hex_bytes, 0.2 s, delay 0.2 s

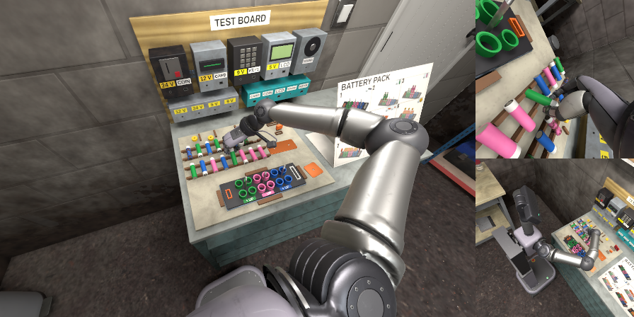R -20 483 409, -8 97 23, -94 0 -34, 5, tips 11 27 105, 13 53 105, 5 37 57, -8 35 50. Base. Head -25 52. Camera 1386, 0 79 61, 100 0 0

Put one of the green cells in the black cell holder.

83F8016A37F683B7E7FFF800800800800800800800800800800800800800800800800800
